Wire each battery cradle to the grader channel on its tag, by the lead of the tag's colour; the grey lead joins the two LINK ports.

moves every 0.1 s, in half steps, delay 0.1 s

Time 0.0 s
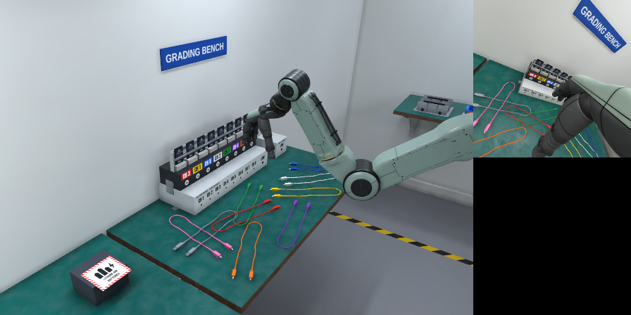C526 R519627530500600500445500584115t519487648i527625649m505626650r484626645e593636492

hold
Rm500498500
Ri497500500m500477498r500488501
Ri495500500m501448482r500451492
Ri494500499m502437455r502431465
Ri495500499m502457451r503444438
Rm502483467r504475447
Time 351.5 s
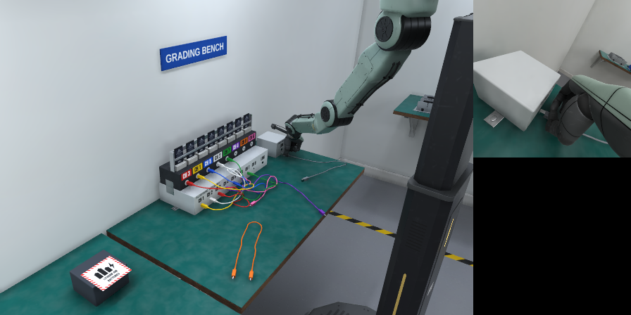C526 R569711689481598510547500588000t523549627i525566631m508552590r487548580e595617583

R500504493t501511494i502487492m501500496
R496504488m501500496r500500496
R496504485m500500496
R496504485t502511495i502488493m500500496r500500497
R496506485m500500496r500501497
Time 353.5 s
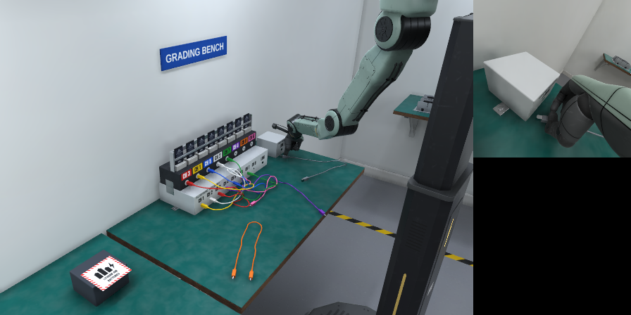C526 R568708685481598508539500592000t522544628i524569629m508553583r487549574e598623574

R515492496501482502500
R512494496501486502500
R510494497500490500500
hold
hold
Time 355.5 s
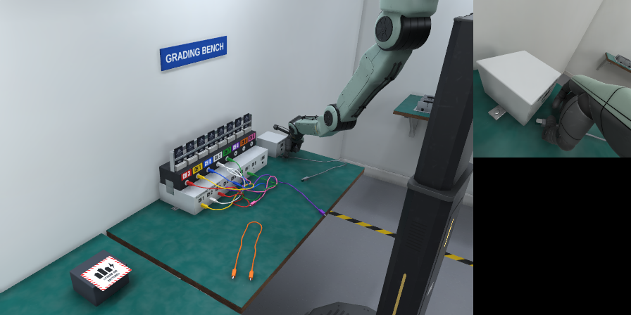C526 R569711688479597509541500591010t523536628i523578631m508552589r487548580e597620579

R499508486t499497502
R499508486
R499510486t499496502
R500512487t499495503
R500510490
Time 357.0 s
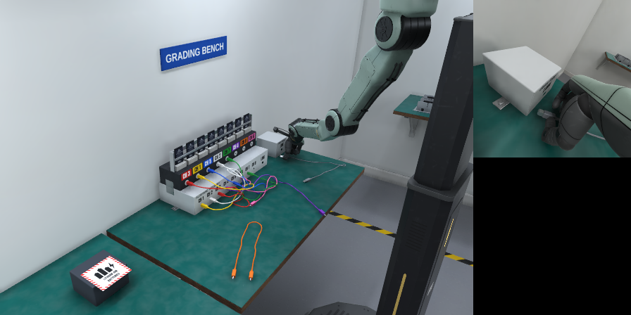C526 R568713684479597509541500591012t522534629i523578631m508552589r487548580e598623575

hold
hold
hold
hold
R497502500501494502500
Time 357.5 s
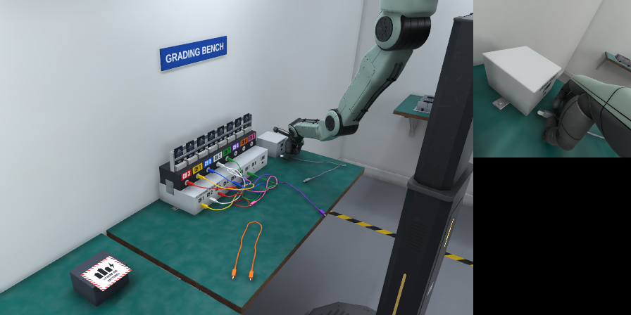C526 R568713684479597509541500591011t522535629i523578631m508552589r487548580e598623575

R496504498504488502500
R496504498505486504500
R496504498504488505500t500501500i500498500
R497502500t500504500i501495500
R500502500500498500500
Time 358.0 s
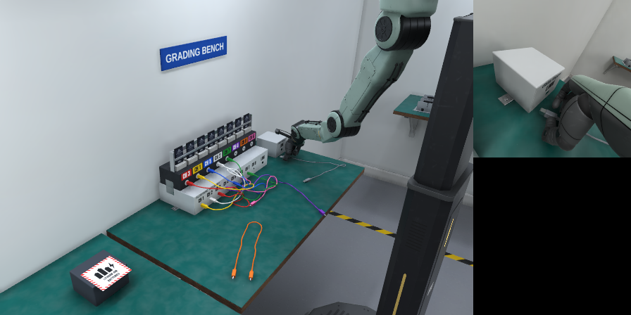C526 R567714683476596510532499595011t522535629i523578631m508552589r487548580e600624573

R500500500t500504500i501495500
Ri500495500
Rt500497500i500495500
Rt500497500i500499500
Rt500501499i500499499r500500499
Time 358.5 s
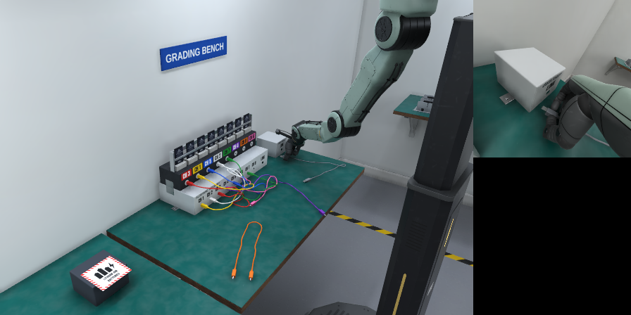C526 R567714683476596509531499595004t522538629i524570631m508552589r487548580e600624573

Rt501505498i501496498m500500497r500500497
Rt501507497i501495497m500500496r500500496
Ri501495498m500500496r500500496
R499504498i501495498m500500496r500500497
R499508498m500500496r500500497
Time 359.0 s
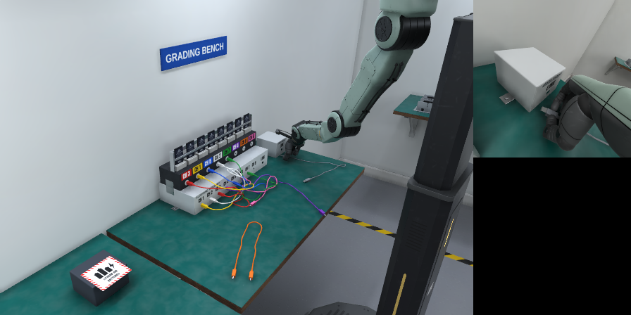C526 R567714683475596509531499595002t522539628i525568629m508553585r487549575e600624573

R497508500t501506498m500500496r500501497
R499510498m500500496r500501497
Rm500500496r500501497
hold
Rm500501497r500501497
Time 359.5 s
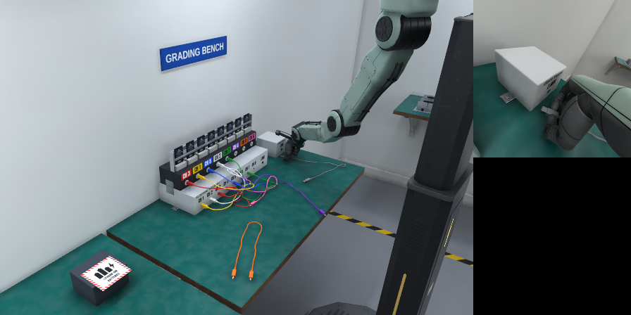C526 R567715683475596510531498595002t522539627i525568630m508553579r487550571e599623574

hold
Rt501507498i501494497m500501499r500501499
Rt501512496i501490495m500500501
Rt501514495i502487494
R500506500
Rt502514494i503487493m500500499
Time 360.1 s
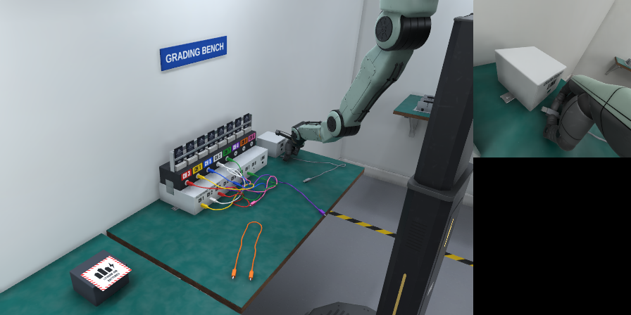C526 R567715683475596510531498595002t522540628i525568630m508554577r487551568e599623574

Rr500501499
hold
hold
R502494499500502500500
R505482496500506500500
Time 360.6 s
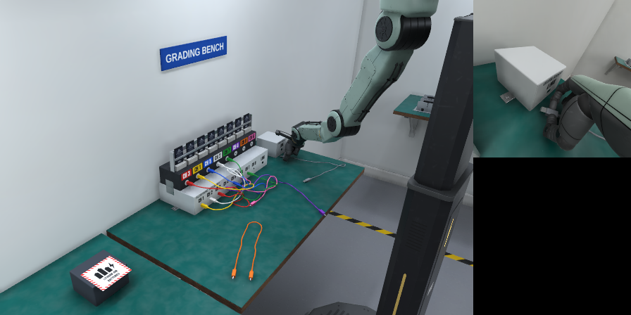C526 R567715683475596510531499595001t523540627i529567630m508554576r487552567e599623574

R506476498500516500500
R507478502500528500500
R507482510500536500500
R508488514500536500500
R506492515500532500500
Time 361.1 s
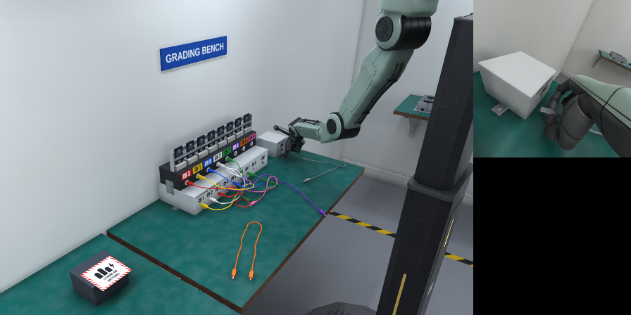C526 R569710684477596514550499587001t522540628i529567630m508554576r487552567e598624572

R505496514499526498500t503513494i499487492
R504498512499520498500
R506500511500514500500
R502500506500508500500t504514494i493488492
R501500502
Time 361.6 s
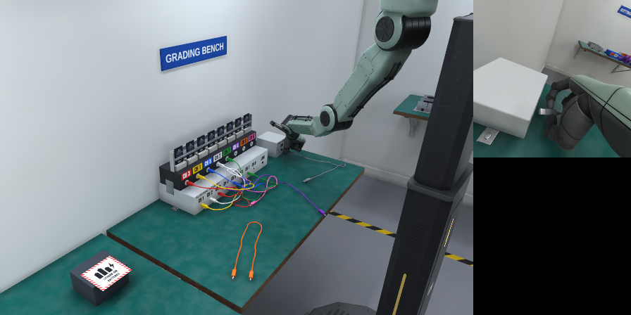C526 R571709688481596519568499573000t521540628i535565630m508554576r487552567e593619579

Rt506514493i494487491
hold
Ri499486492
Ri502488493
hold
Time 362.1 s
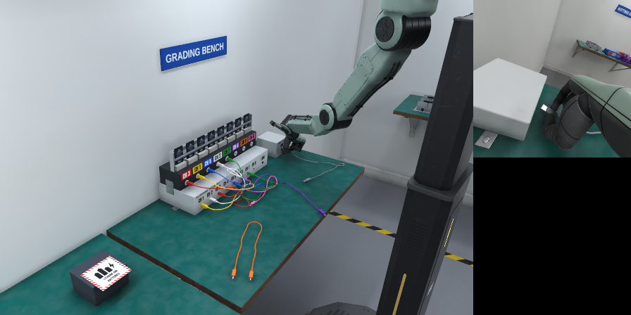C526 R571709688481596519569499572002t526539629i525567630m508554576r487552567e593619580

hold
R498498501499486498500
R498498504496472498500
R496500505496470498500
R493498508498476497500
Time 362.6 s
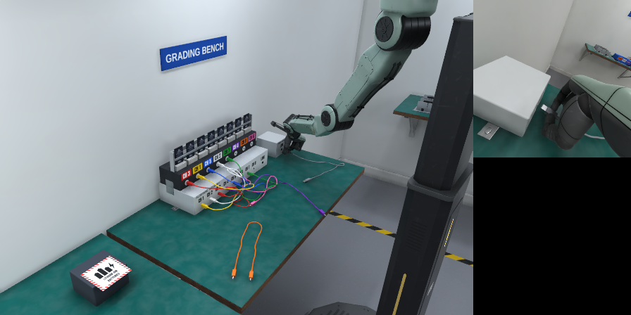C526 R570709688480597515559500581002t526540629i524567630m508554576r487552567e595619579

R496500505499486498500
Rt500514493
hold
hold
R499498498502498503500
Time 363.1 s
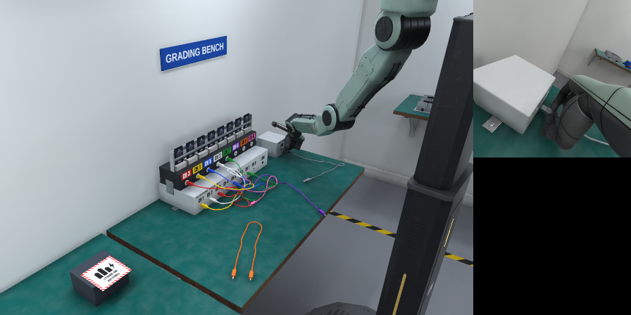C526 R570709689480597512551500586002t525540628i525567630m508554576r487552567e596619579

R497498500505496506500
R496500501504496505500
R495500504
R494500505
R494498505
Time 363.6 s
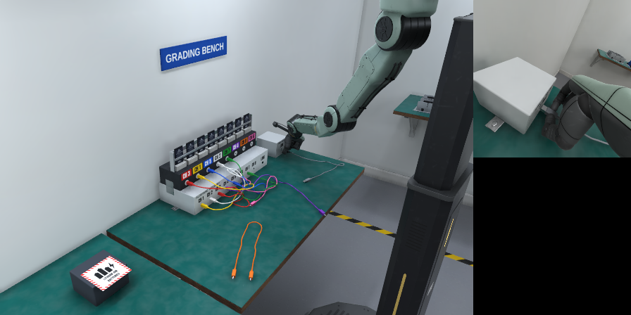C526 R569709689477596514549499587002t525540628i525567630m508554576r487552567e597620578

R494498502
hold
hold
hold
R500500500
R503500498
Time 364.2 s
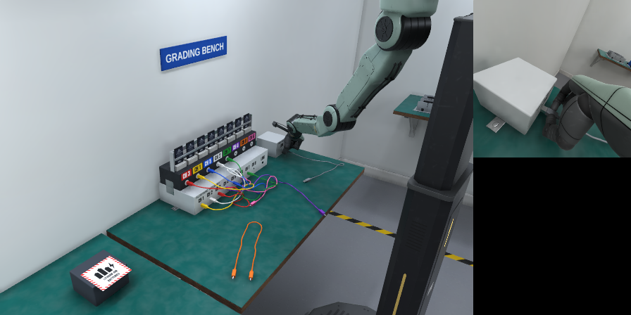C526 R568709689477596514549499587002t524540628i524568630m508554576r487552567e596620579

R505500496
R504500499
hold
R502502499
Rt501514494i503487492
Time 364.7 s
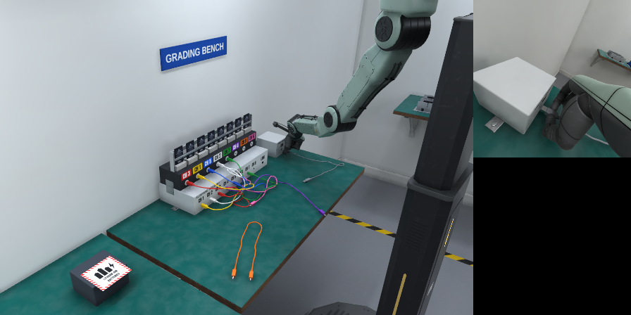C526 R569709689477596514549499587002t524540628i524568630m508554576r487552567e597620578

R500500500
R500498500500502500500
R499498498499510498500
R499498498498518497500
R499498498496520495500
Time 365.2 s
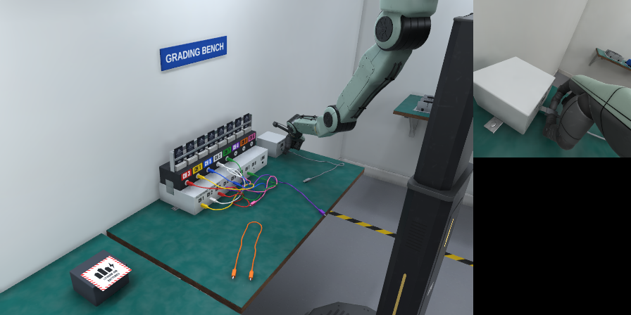C526 R569709689478596514552500585001t524541628i527568631m508554576r487552567e596620578

R499498498496516495500
R496498501499508498500
R495498504
R495498504
hold
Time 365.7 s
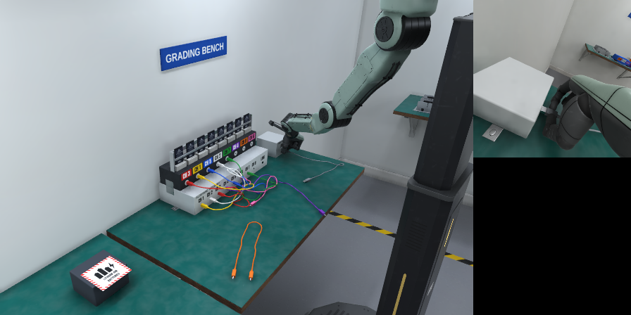C526 R569708689482597515561500579001t523541628i527568631m508554576r487552567e593617581

R496500501500498500500
R496500501500494500500
R494500499500494500500
R494500499500494500500
R495500504500492500500
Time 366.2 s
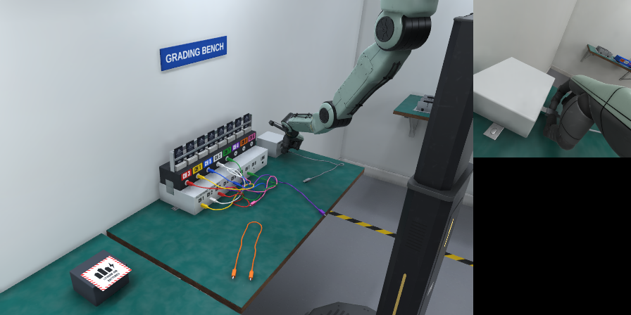C526 R568708689481597514559500581001t523541628i527568631m508554576r487552567e593618581

R496498505502492499500
R496498505t503513494i500486491
R495500504500498500500
hold
R495498504
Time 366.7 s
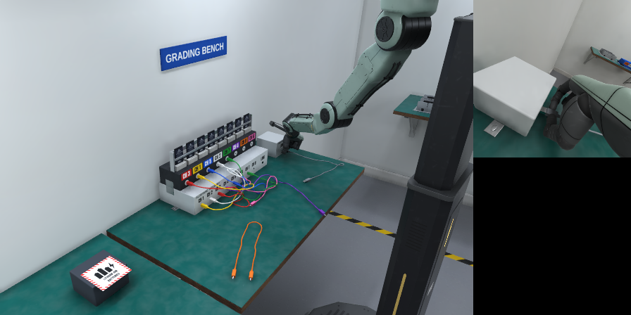C526 R568709689481597513555499583001t522541628i528568631m508554576r487552567e594618581

hold
hold
hold
R497498500
R500498497
R505500496
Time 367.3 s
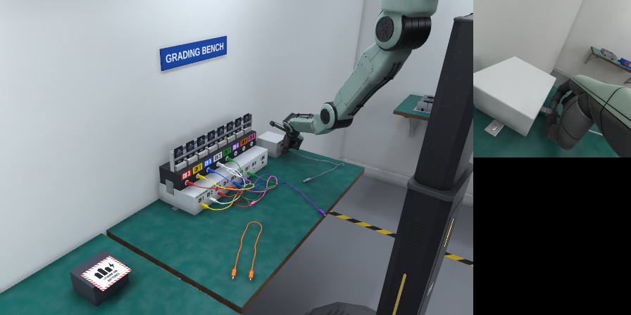C526 R568708689481597513555499583001t523541628i528568631m508554576r487552567e594618581

R508500497t504513494
hold
hold
hold
hold
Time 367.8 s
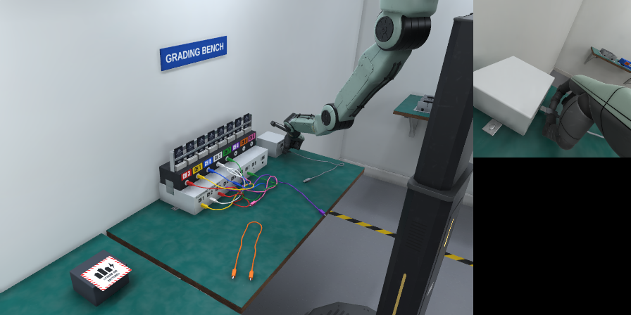C526 R569708689481597513555499583001t524540628i528568630m508554576r487552567e595619580

hold
R505494496496506498500
R505486494491514494500
R504470495491518492500
R502456496492518489500
R499446498492518489500
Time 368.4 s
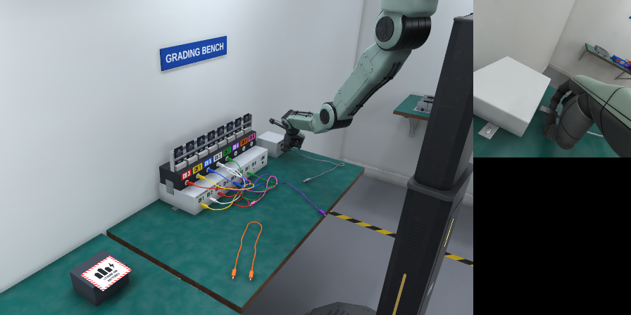C526 R571705688485598510562501578001t524540628i528568630m508554576r487552567e593618581

R498444501493516490500
R495454504494512492500
R492466506495508494500
R487480510496504495500
R486494511
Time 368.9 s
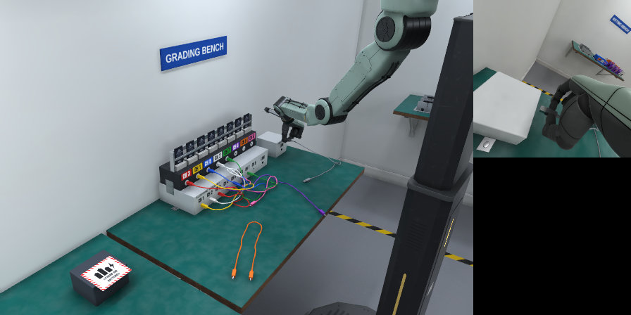C526 R570692688494600506572500569001t524540628i528568630m508554576r487552567e589614584

R487502510
R491508504
hold
hold
hold
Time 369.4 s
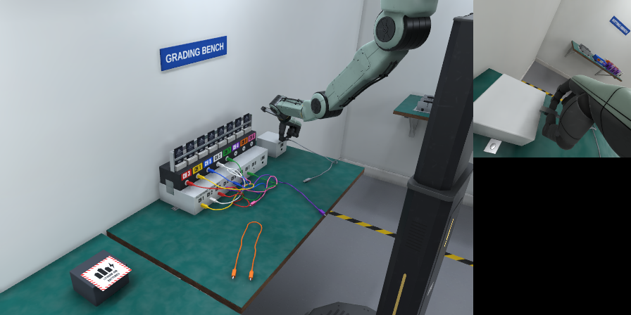C526 R567693690496600505572500569001t524540628i528568630m508554576r487552567e586610588

hold
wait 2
R497504502
R495506504
hold
hold
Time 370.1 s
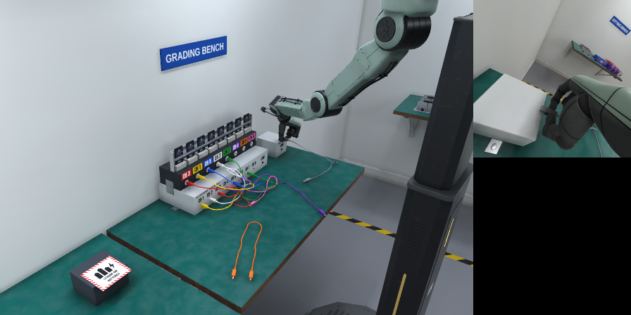C526 R567693690495600506572499569001t524540628i528568630m508554576r487552567e585609589

hold
R500504500
R500506500
Rt504513495i500486491
hold
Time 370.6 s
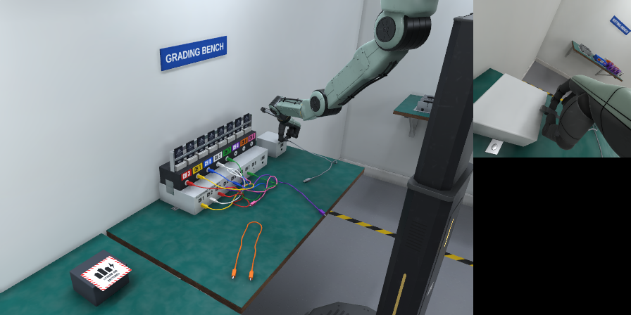C526 R567694690495600506572499569001t525540628i528568630m508554576r487552567e585609589

hold
Ri503488493
hold
Rt501514494i502487492
Rt501513494i500486491
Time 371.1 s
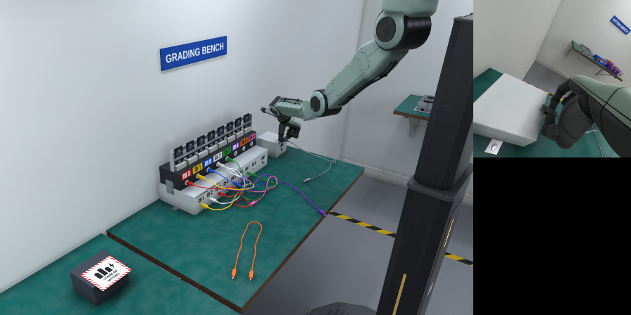C526 R567694690495600506572500569001t526540629i529568630m508554576r487552567e585609589

Ri498485490
hold
Ri503487493
hold
hold
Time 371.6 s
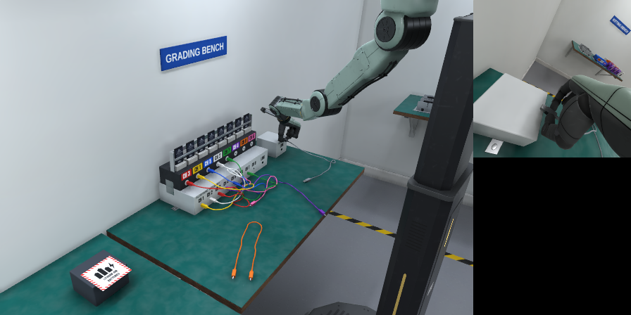C526 R567694690495600506572500569001t526540629i528567630m508554576r487552567e585609589

Ri499486491
hold
hold
Ri503487492
hold
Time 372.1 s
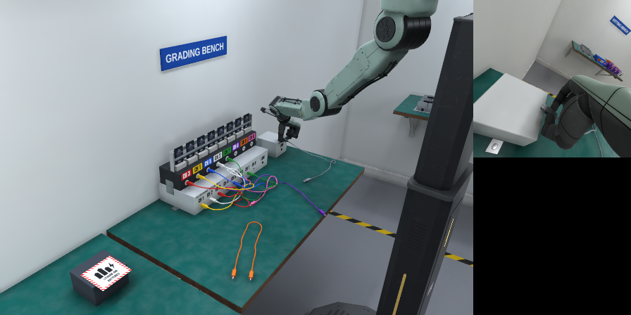C526 R567694690495600506572499569001t526540629i525567630m508554576r487552567e585609589

hold
Ri496485490
hold
hold
Rt502515493i502488493
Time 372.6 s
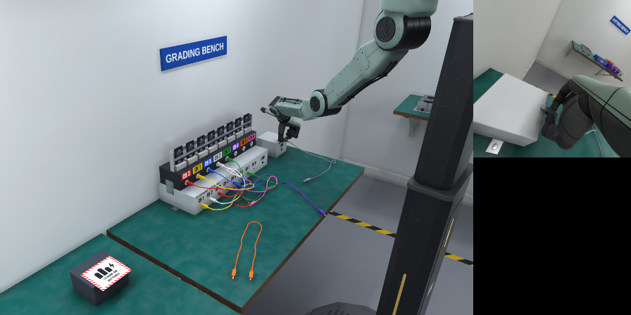C526 R567694690495600505572500569002t526539629i525567630m508554576r487552567e585609589

hold
Rt501514494i502489494
Rt501512494i502490494
Rt501511495i502491495
hold
Rt501510496i502492496
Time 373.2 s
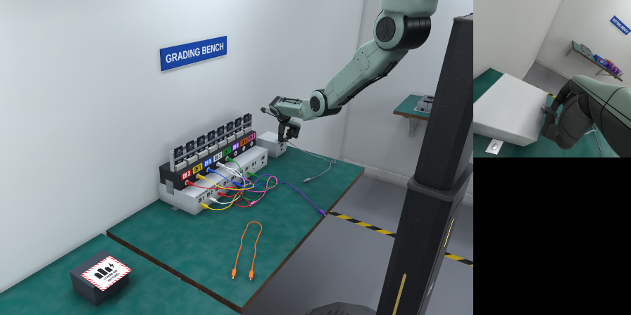C526 R567694690495600506572500569002t526539629i525567630m508554576r487552567e585609589

hold
Rt500509496
R500500500
R502496499
R504494499
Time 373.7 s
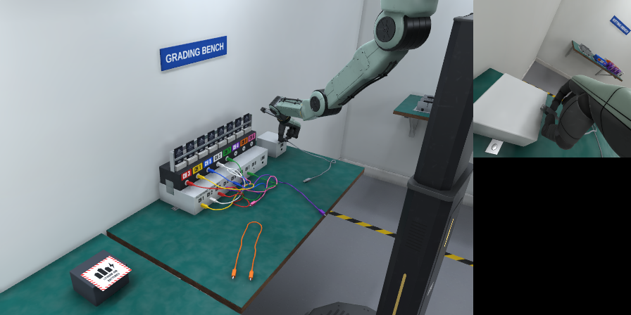C526 R567694690495600505572500569002t526540629i526567630m508554576r487552567e585609589

R509494496499494498500
R514496492495486496500
R516502491494480495500
R514508492495478494500
R508512494495482494500
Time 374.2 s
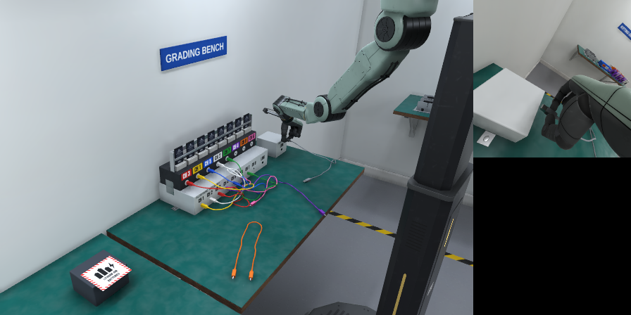C526 R570693688498600502564500577002t525540629i526567630m508554576r487552567e588613586

R503512498496486495500
R501506502498492497500
hold
hold
hold
R502504499
